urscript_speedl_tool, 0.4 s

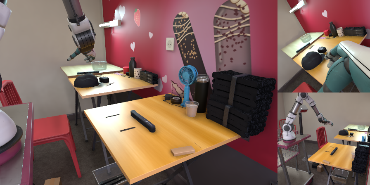R -311 106 952, -71 55 45, 54 0 84, 92, tips 15 -12 123, 19 106 124, 4 84 123, -13 90 122. Camera 399, 0 30 95, 100 1 0

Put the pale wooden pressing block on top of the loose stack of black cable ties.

speedl(in_tool([0.000, 0.000, 0.000, 0.00, 0.00, 0.00]), a=5)
rq_move(64)
set_thumb([0.000, 0.000, 0.000])
set_index([-0.004, 0.000, 0.000])
set_middle([0.005, -0.046, -0.079])
set_ring([0.005, -0.061, -0.112])
